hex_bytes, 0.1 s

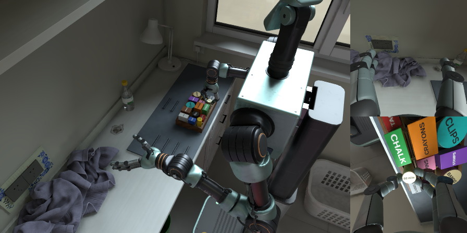R 188 1111 1120, 1 100 1, -76 0 65, 19, tips 0 -19 145, 12 18 146, -12 16 147. L -198 857 594, -89 19 42, 43 0 90, 126, tips 0 75 145, 12 -74 147, -12 -74 147. Base. Camera 1210, -1 74 67, 100 1 0

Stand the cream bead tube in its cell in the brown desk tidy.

80480283B800800800F73800800800800800800800800800800800800800800800000800800800800800800800800800800800800
